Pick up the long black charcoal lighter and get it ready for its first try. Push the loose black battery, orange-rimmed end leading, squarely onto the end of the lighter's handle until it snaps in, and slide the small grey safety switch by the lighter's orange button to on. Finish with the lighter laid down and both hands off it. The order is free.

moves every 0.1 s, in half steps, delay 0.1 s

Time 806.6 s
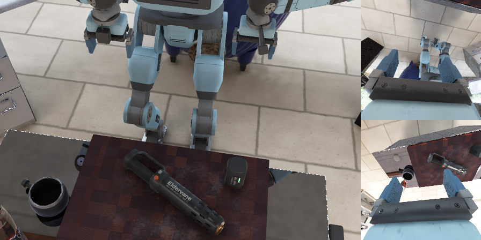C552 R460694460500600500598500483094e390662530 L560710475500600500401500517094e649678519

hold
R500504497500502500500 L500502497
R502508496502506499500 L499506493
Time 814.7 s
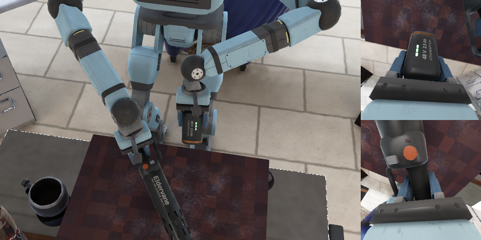C552 R477761418515598485407508464035e422694510 L513748442500591458401506512062e605682490

R497464503503524497500 L424452556462500502500
R494462502503526497500 L424454556463500503500
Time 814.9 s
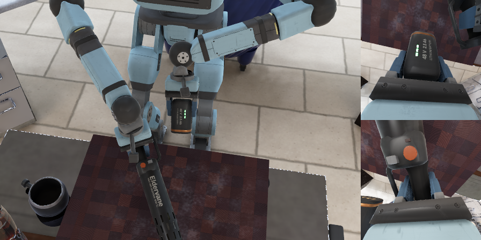C552 R477758419513598488404509474035e423692510 L504743448500584445401507510062e598678490

R496464501504526499500 L425452558463498503500
R497466500503524500500 L427454556462498502500
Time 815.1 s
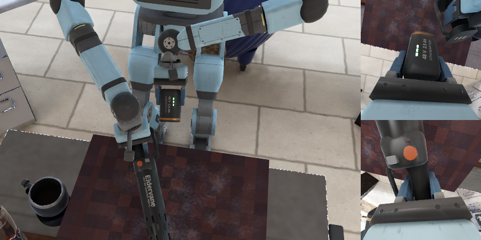C552 R476755419512599490402510482035e423691510 L498739453500577436401507509062e594676490

R498466501503522500500 L432460544466500501500
R498470501503518500500 L442468527472500501500
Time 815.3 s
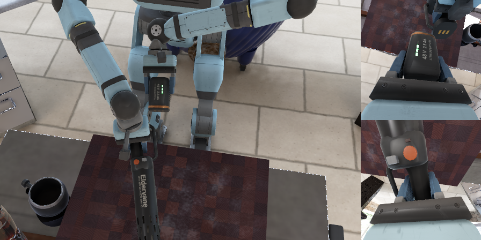C552 R476751419510599493401509495035e426689510 L488733460500565424401508507062e581671490

R497478500500512500500 L459482502477500501500
R500484500497508500500 L473494478486500502500
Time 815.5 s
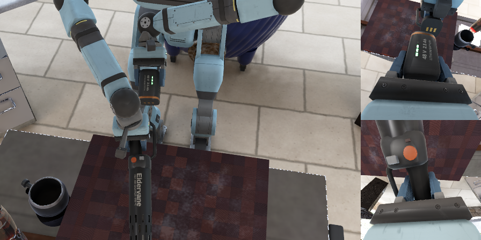C552 R475749419509599496400509502035e427689510 L482730462500557418401508506062e575670490

R502488499 L487504464493500501500
R502492499496502501500 L494510460
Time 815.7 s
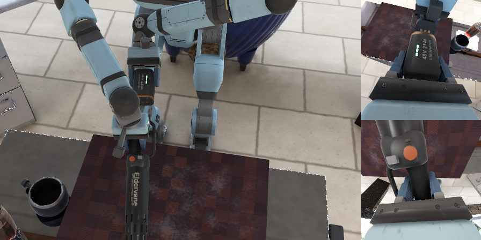C552 R475748419509600496401509505035e427688510 L479731458499554416400508506062e573671489

L499508469
L501504483
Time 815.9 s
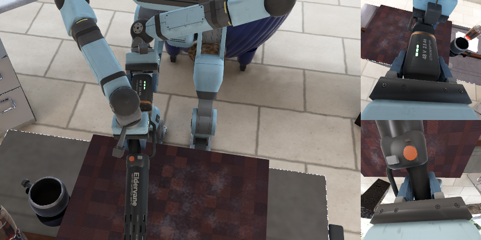C552 R475747419508600496401509505035e428688510 L479733453500553415400508506062e573673489

L500498494
R501494502493500501500
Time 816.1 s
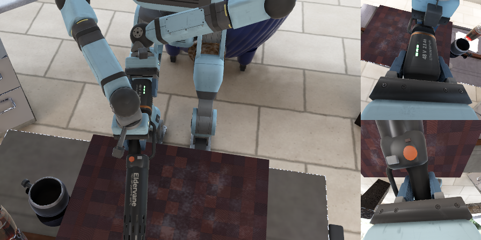C552 R475748419508600496400509505035e428688510 L479733452499553415401508506062e573673489

hold
L501496504497500500500
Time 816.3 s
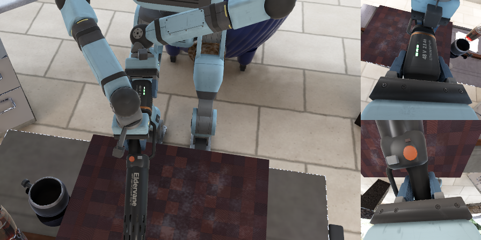C552 R475748419508600496400508505035e428688510 L479733451499553415401508506062e573673489

hold
hold
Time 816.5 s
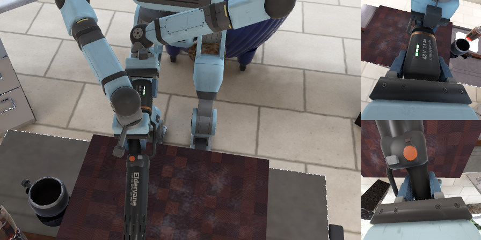C552 R475748419508600496400508505035e428688510 L479733452499553415401508506062e573673489

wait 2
R500492500 L501494504
hold
L501494504
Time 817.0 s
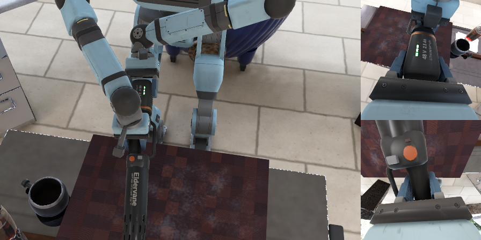C552 R475748419508600496400508505035e428688510 L479733452500553415401508506062e573673489

hold
hold
hold
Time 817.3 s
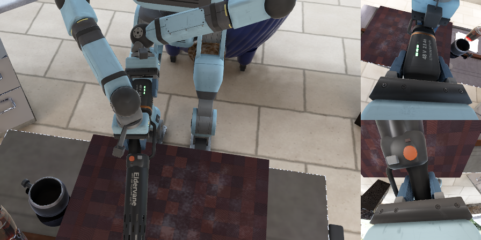C552 R475747419508600496400508505035e428688510 L479733452500553415401508506062e573673489

L499498498
L498500491498498501500
L498504486
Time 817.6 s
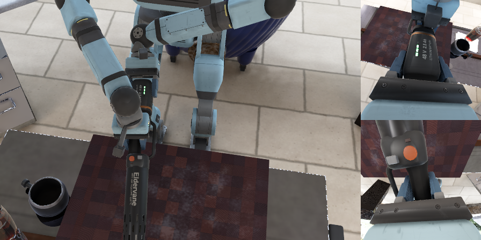C552 R475747419508600496400508505035e428688510 L479733451500553415401508506062e573673489

L498504483
L500504482497500500500
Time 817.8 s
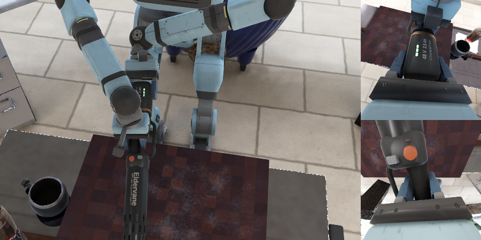C552 R475747419508600496400508505035e428688510 L479734449500553415400508505062e572674488

R501492502 L501502483
L503502482
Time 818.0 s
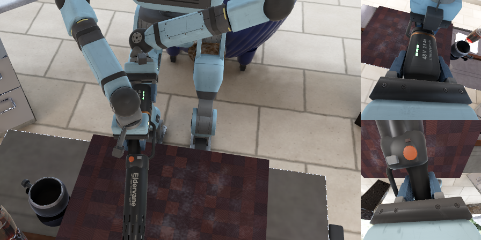C552 R475748418508600495400508506035e428688510 L478735448500552415400508505062e572675488

L503504482
L503504482
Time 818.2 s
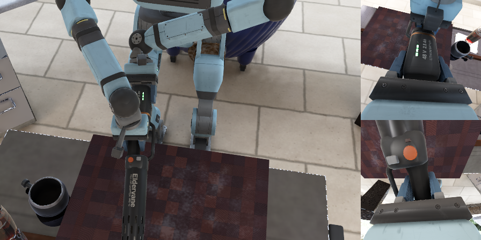C552 R475748418508600495400508506035e428689510 L478735447500552415400508505062e572675488

hold
hold
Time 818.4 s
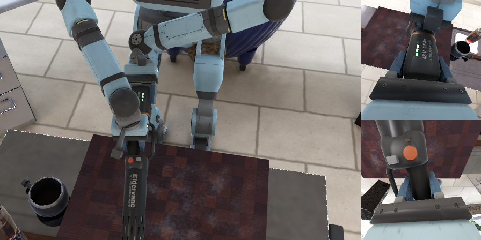C552 R475748418508600495400508506035e428689510 L478735447500552415400508505062e572675488

hold
L505498493
L504494505
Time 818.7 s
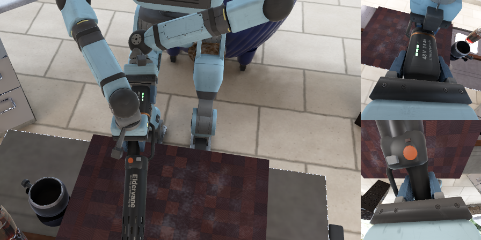C552 R475748418508600495400508505035e428689510 L478735447500552415400508505062e572675488

L503492513
L502490520
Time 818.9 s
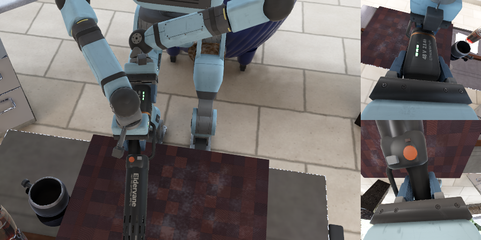C552 R475748419508600495400508505035e428688510 L478734448500552415400508505062e572674488

L500492518
hold
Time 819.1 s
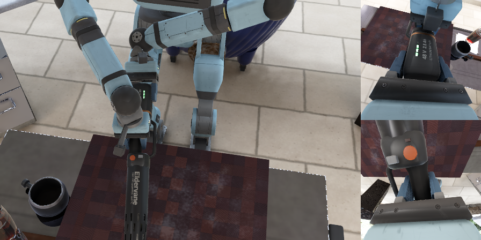C552 R476747420508600495400508504035e427687511 L479734449501552415400508504062e572674489

hold
hold
L498494507
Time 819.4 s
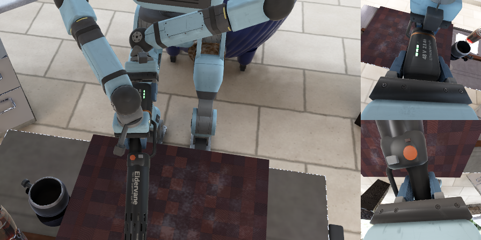C552 R476747420508600495400508504035e427687511 L479734449500552415400508504062e572674489

L498498501500500500521
L500500500
